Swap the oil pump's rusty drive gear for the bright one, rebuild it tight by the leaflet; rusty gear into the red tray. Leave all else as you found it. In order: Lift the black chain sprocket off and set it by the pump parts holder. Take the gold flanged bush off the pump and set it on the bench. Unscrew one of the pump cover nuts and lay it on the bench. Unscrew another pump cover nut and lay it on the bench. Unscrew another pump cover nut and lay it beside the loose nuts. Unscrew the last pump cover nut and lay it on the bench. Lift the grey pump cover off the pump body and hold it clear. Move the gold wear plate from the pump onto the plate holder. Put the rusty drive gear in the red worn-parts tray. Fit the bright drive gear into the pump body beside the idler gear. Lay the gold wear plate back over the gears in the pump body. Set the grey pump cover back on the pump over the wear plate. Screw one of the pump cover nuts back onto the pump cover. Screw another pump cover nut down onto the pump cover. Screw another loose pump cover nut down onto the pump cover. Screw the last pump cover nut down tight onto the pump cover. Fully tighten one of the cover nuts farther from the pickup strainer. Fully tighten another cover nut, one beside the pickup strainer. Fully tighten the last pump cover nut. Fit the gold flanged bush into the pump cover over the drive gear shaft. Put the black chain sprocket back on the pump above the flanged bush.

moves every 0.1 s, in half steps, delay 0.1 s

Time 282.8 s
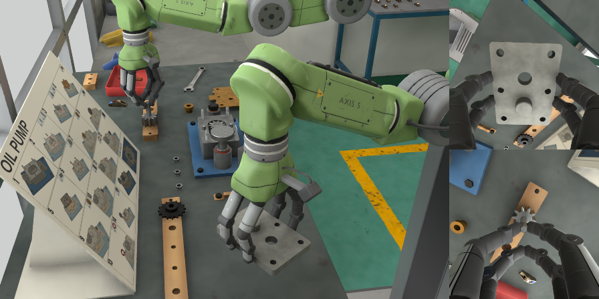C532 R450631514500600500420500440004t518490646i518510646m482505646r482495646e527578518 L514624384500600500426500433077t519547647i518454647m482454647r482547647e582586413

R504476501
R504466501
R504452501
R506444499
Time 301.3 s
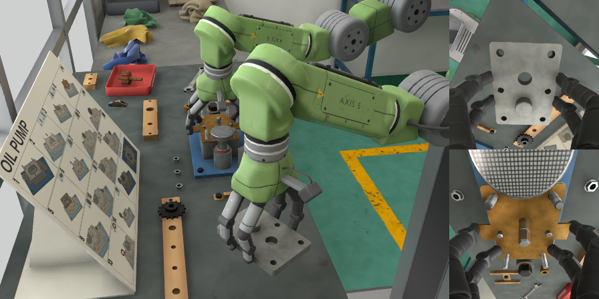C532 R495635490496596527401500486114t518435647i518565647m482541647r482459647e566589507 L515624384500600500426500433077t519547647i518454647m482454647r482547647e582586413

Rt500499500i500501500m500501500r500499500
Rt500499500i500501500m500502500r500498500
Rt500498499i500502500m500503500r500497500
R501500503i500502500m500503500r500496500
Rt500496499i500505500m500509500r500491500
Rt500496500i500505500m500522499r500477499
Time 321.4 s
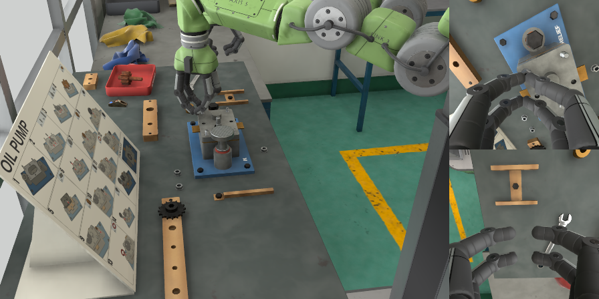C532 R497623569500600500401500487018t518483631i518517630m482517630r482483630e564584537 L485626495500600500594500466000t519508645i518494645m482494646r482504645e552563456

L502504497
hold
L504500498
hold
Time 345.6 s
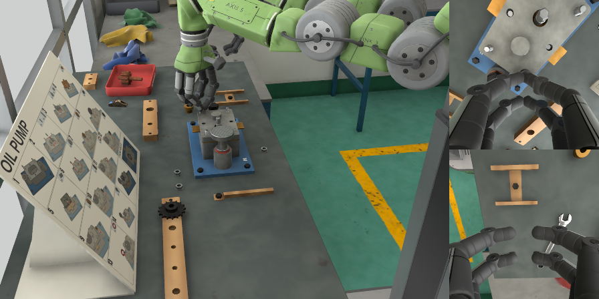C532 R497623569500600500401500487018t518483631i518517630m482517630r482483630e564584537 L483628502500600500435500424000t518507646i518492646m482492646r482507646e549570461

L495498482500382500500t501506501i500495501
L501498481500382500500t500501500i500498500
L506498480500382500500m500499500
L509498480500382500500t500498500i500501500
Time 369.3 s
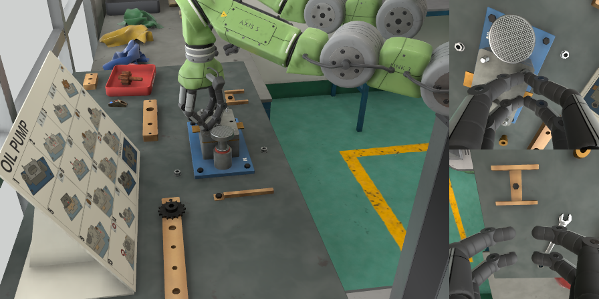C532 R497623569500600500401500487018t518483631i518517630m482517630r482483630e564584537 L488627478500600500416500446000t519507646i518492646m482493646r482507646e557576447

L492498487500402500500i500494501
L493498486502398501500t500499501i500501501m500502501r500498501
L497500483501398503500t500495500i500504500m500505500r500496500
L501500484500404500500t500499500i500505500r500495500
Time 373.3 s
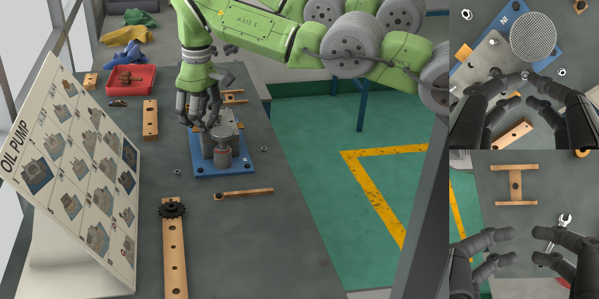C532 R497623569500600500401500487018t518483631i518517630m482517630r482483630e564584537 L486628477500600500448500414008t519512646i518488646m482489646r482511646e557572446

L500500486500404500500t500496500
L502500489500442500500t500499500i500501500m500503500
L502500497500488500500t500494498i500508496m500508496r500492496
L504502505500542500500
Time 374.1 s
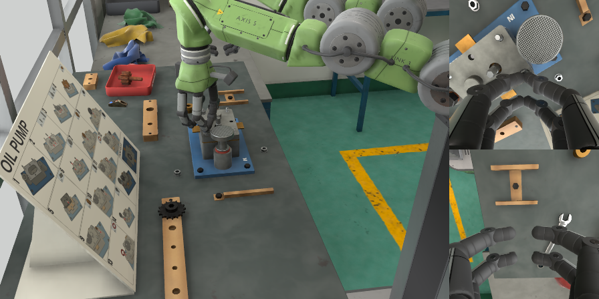C532 R497623569500600500401500487018t518483631i518517630m482517630r482483630e564584537 L486627477500600500446500416000t519506646i518492646m482494646r482506646e557571446

L513502509500598500500t500492496i500513494m500512494r500488494
L509500504500560500500t500495497i500509496m500508496r500492496
L504500501502516501500t500501500i500501499m500500499r500500499
L496500495502462501500t500505500i500496500m500494500r500506500
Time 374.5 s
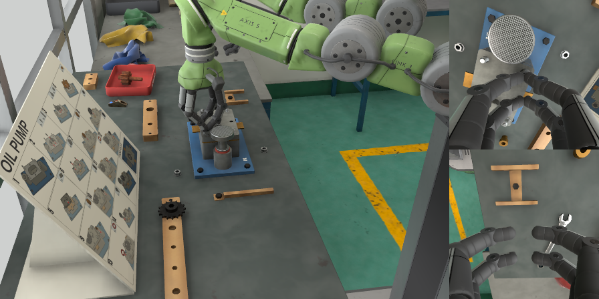C532 R497623569500600500401500487018t518483631i518517630m482517630r482483630e564584537 L488628479500600500411500455000t519507646i518493646m482494646r482506646e558574447

L492498490500420500500t500506501i500495501m500494501r500506501
L492498487500402500500t499506501i500495501
L493498486499398502500t500500501i500501501m500502501r500498501
L497500483500398500500t500496500i500505500m500504500r500495500
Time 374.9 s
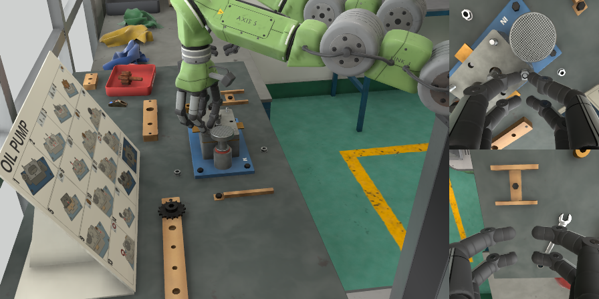C532 R497623569500600500401500487018t518483631i518517630m482517630r482483630e564584537 L486628477500600499457500410008t518512646i518488647m482489647r482511647e557570446

L500500483502406501500t500498500m500505500
L502500489502442501500i500501500
L502500497500488500500t500495498i500509496m500508496r500492496
L504502505500542500500t500492497i500511495m500510495r500490495
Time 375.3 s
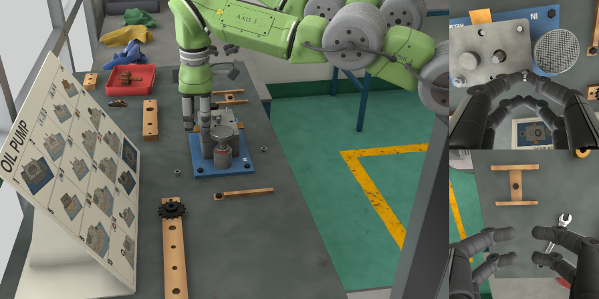C532 R497623569500600500401500487018t518483631i518517630m482517630r482483630e564584537 L485628475500600500500500400002t518510646i518491647m482493647r482507647e557568445

L505502511500582500500t500492497i500512495m500511495r500489495
L509502511500600500500t500493497i500511495m500511495r500489495
L511502512500604500500i500513494m500512494r500488494
L513502509500604500500t500491496i500514493m500513493r500486493
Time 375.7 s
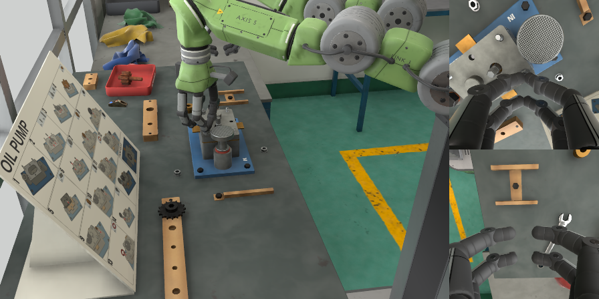C532 R497623569500600500401500487018t518483631i518517630m482517630r482483630e564584537 L486628477500600500445500416000t518507646i518493646m482494646r482506646e557570446

L513502506500596500500m500514493
L509500504502560501500t500495497i500510495m500509495r500491495
L503500499502514501500t500501500i500502499m500500499r500500499
L496500495502460501500t500505501i500496501m500494501r500506501
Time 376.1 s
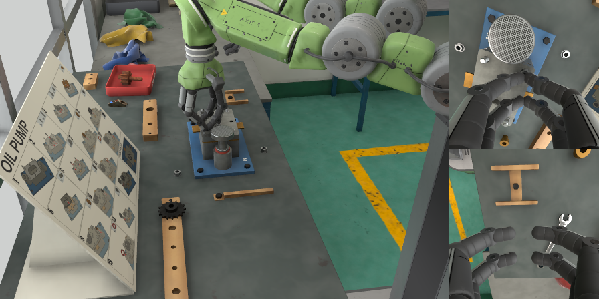C532 R497623569500600500401500487018t518483631i518517630m482517630r482483630e564584537 L488628479500600500411500455000t518507645i518493646m482494645r482506645e558573446

L491498492500420500500t500505501i500495501m500494501r500506501
L490498486500402500500t500505501i500494501
L493500486499398502500t500499501i500501501m500502501r500498501
L497500483499398502500t500496500i500505500m500504500r500496500
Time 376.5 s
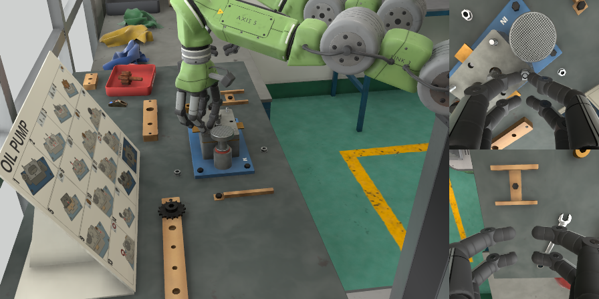C532 R497623569500600500401500487018t518483631i518517630m482517630r482483630e564584537 L486628477500600500448500415007t518512646i518488647m482489646r482511646e557570446

L501500484500404500500t501500500m500505500r500495500
L502500489502440501500t500501500i500500499m500505500r500495500
L502500494502478501500t500494497i500510495m500508496r500492496
L502500497500496500500
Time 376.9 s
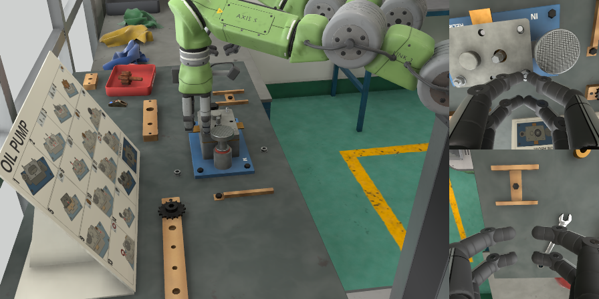C532 R497623569500600500401500487018t518483631i518517630m482517630r482483630e564584537 L485628475500600500501500400002t518510646i518492646m482493647r482506647e557567445

Lt500493498m500507496r500492496
Lt500495498i500509496m500508496r500492496
Lt500494498i500511496m500509496r500491496
L504500498500504500500t500493497i500512495m500511495r500489495
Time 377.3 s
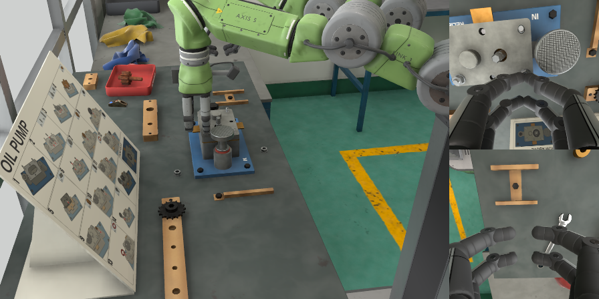C532 R497623569500600500401500487018t518483631i518517630m482517630r482483630e564584537 L485628475500600500501500400000t518507646i518493646m482494646r482506646e557567445

L503500499500512500500t500492496i500513494m500512494r500488494
L504502505500546500500t500491496i500515493m500513494r500487494
L506502509500580500500i500516492m500514493r500486493
L509502511500600500500t500490495i500517491m500515492r500485492
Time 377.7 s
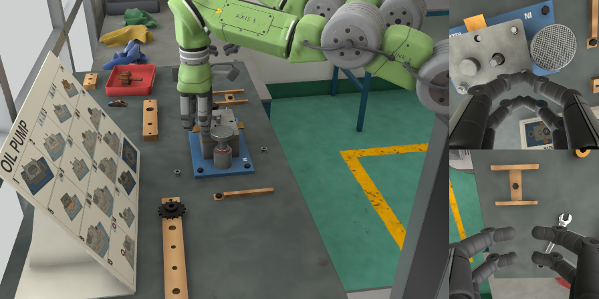C532 R497623569500600500401500487018t518483631i518517630m482517630r482483630e564584537 L486628476500600500471500404000t519507646i518493646m482494645r482505646e557568446

L511502512500604500500t500489494i500518490m500516491r500483491
L513502509502604501500t500488494i500519490m500518491r500482491
L513500506502596501500i500520490m500518491
L508500503500560500500t500492496i500514493m500512494r500488494
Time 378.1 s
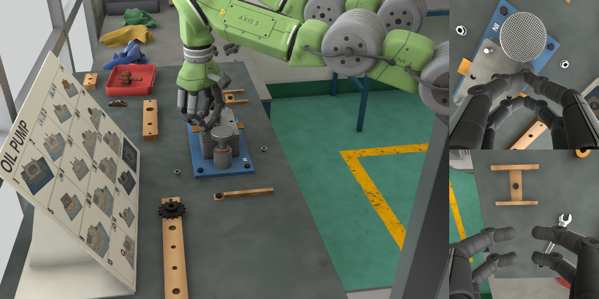C532 R497623569500600500401500487018t518483631i518517630m482517630r482483630e564584537 L488628478500600500419500442000t519507646i518493646m482495645r482505645e557571446

L503500499500514500500t500499499i500503498m500502499r500498499
L496500495502462501500t500504501i500496500m500494501r500506501
L490498490502420501500t500505501i500494501m500494501r500506501
L490498486500402500500t500505501i500494501
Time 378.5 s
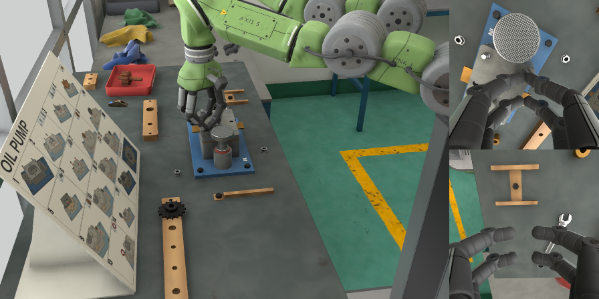C532 R497623569500600500401500487018t518483631i518517630m482517630r482483630e564584537 L487628478500600500427500432002t519509646i518491646m482491646r482509646e557571446

L494498484500398500500t500500501i500501501m500502501r500498501
L498500484499398502500t500496500i500504500m500504500r500495500
L500500486499404502500m500505500
L502500489500442500500t500499500i500501500
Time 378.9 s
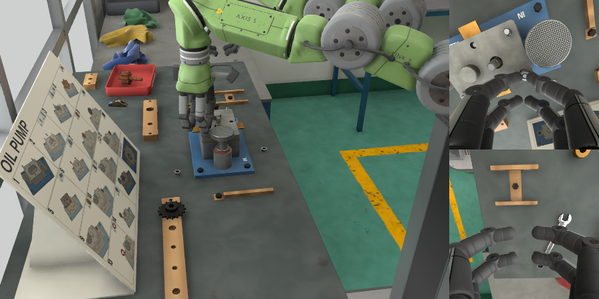C532 R497623569500600500401500487018t518483631i518517630m482517630r482483630e564584537 L485628475500600499483499402003t519509647i518490647m482492647r482508647e557568445

L502500497502488501500t500494498i500510496m500509496r500491496
L504502505500542500500t500494497i500511495m500511495r500489495
L505502511500582500500t500493497i500512495m500511495r500488495
L508502513500600500500t500493497i500512495m500512495r500488495
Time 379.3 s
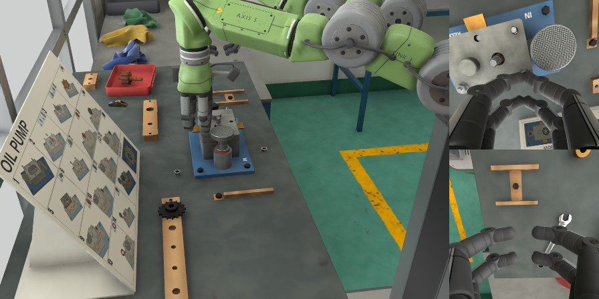C532 R497623569500600500401500487018t518483631i518517630m482517630r482483630e564584537 L486628476500600500471500404000t519507646i518493646m482494646r482505646e557568446

L511502512500604500500t500492496i500513494m500513494r500487494
L513502509500606500500t500491496i500514493m500514493r500486493
L514502507500598500500i500515493m500515493
L509500504500560500500t500494497i500510495m500510495r500490495
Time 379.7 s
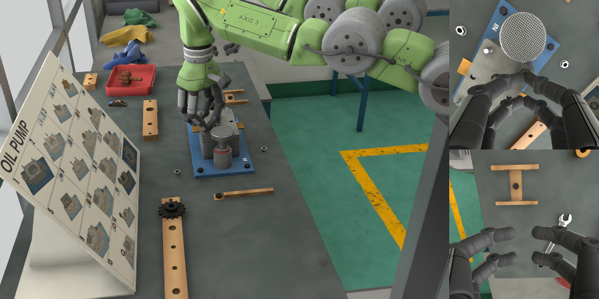C532 R497623569500600500401500487018t518483631i518517630m482517630r482483630e564584537 L488628479500600499414500449000t519507646i518493646m482494646r482505646e558572447

L503500499502514501500t500500499i500502498m500501498r500500498
L496500495502462501500t500505500i500496500m500495500r500506500
L491498492500420500500t500505501i500495501m500494501r500506501
L492498487500402500500t500505501i500495501m500495501r500505501
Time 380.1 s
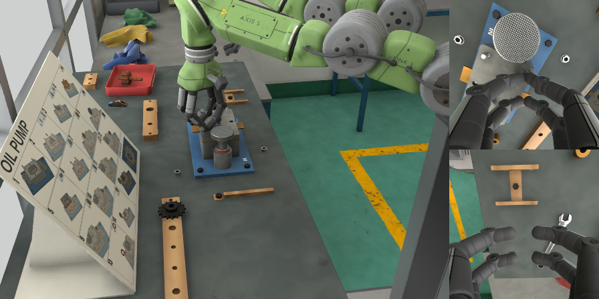C532 R497623569500600500401500487018t518483631i518517630m482517630r482483630e564584537 L487628478500600500421500439001t519508645i518492645m482492646r482508646e558571446

L493498486502398501500t500499501i500501501m500501501r500498501
L497500483502398501500t500496500i500504500m500505500r500495500
L500500483500406500500m500505500
L502500489500442500500t500495500m500505500r500495500
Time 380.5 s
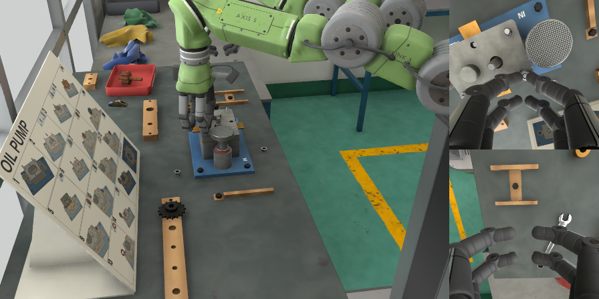C532 R497623569500600500401500487018t518483631i518517630m482517630r482483630e564584537 L485628475500600500491500400001t519508646i518491647m482492647r482507647e557566445

L502502497500488500500t500499500m500502499r500498499
L504502505500542500500t500492496i500514494m500514493r500486493
L507502512500582500500t500484491i500526486m500526485r500474485
L508502513500600500500t500478487i500532480m500532479r500468479
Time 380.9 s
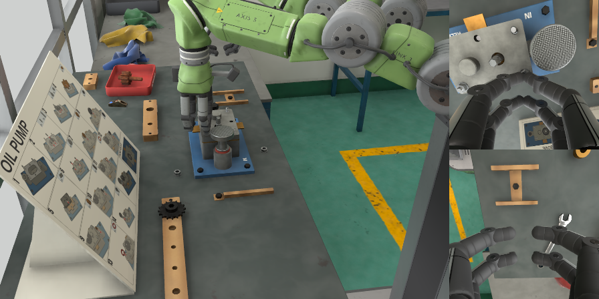C532 R497623569500600500401500487018t518483631i518517630m482517630r482483630e564584537 L486628476500600500471500404000t519507646i518493646m482494646r482505646e557568445

L511502512500604500500m500531480r500469480
L512502511500606500500
L514502507502598501500t500479488m500530481r500470481
L509502504502562501500t500485492i500524487m500522487r500478487
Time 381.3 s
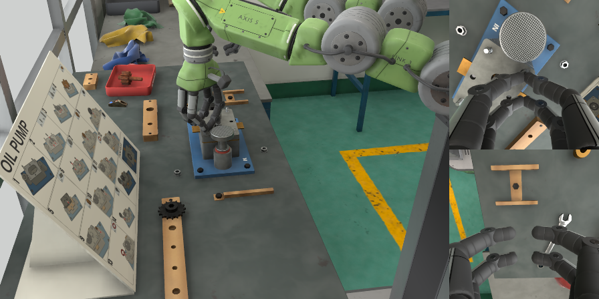C532 R497623569500600500401500487018t518483631i518517630m482517630r482483630e564584537 L488628478500600500414500448000t518506646i518493646m482495646r482505646e558571446

L503500499500516500500t500496497i500508495m500506496r500494496
L496500495500462500500t500505500i500496500m500495500r500506500
L491500492502420501500t500506501i500495501m500493501r500507501
L491498489502402501500i500494501r500506501
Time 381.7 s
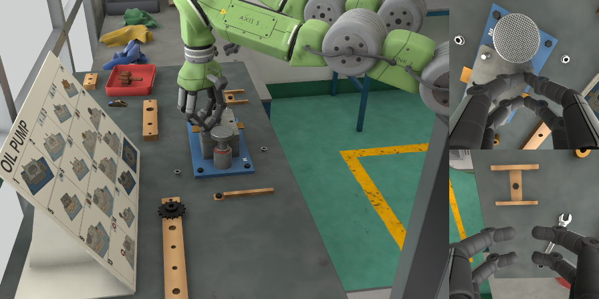C532 R497623569500600500401500487018t518483631i518517630m482517630r482483630e564584537 L487628478500600500427500432002t518509646i518491646m482492646r482509646e557570446

L494498484500398500500t500499501i500501501m500501501r500498501
L497498483500398500500t500495500i500505500m500504500
L500500483500404500500i500505500m500505500r500495500
L502500489500440500500t500495500i500500499m500505500r500495500
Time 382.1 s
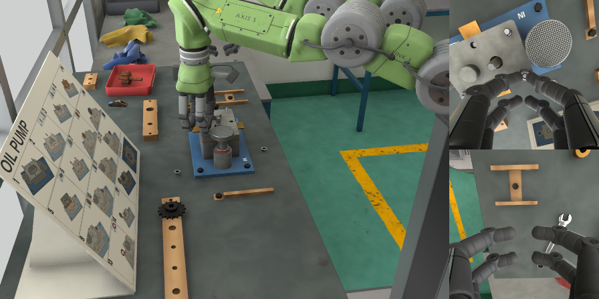C532 R497623569500600500401500487018t518483631i518517630m482517630r482483630e564584537 L485628475500600500483500401001t518508647i518491647m482492647r482508647e557567445

L503502495500478500500t500493497i500512495m500511495r500488495
Lt500485492i500524487m500523487r500476487e499552502
Lt500479487i500532480m500531479r500468479
hold
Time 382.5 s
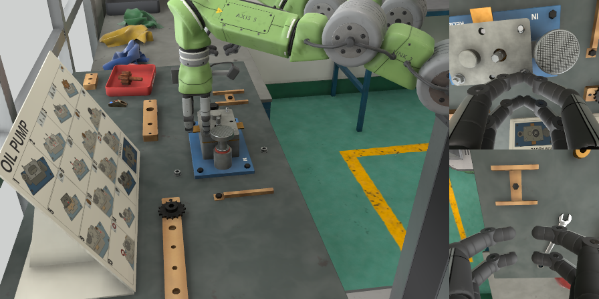C532 R497623569500600500401500487018t518483631i518517630m482517630r482483630e564584537 L485628475500600500502500400000t518506646i518493646m482495646r482505646e557566445

L503502499500504500500m500529481r500470480
L504502501500512500500
L504502505500546500500
L507502512500582500500
